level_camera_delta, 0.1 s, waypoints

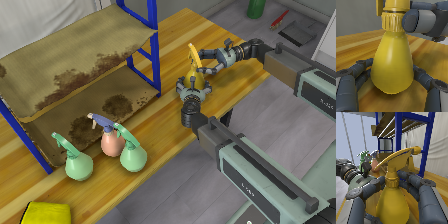R 98 743 796, -93 1 -36, -36 -4 93, 26, tips 0 -22 145, 12 20 146, -12 22 147. L 89 832 794, 11 34 93, 99 0 -12, 74, tips 0 48 145, 12 -44 146, -12 -43 146. Camera 874, -1 79 62, 100 2 0

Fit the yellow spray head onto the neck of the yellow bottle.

R501500498500517500486t500508498i500494498m500492498 L499500500500500500486t500487499i500510499m500509499
